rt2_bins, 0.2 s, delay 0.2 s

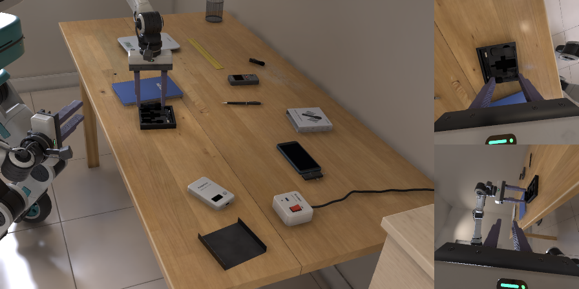R 479 -178 135, 0 100 0, 0 0 -100, 31. L 570 100 43, 0 0 -100, -89 -45 0, 65. Base. Camera 1112 -1184 817, -20 81 -55, 96 28 7

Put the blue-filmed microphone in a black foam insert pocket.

0 128 128 128 128 128 128 193 128 128 124 128 128 128 136 128 128 128
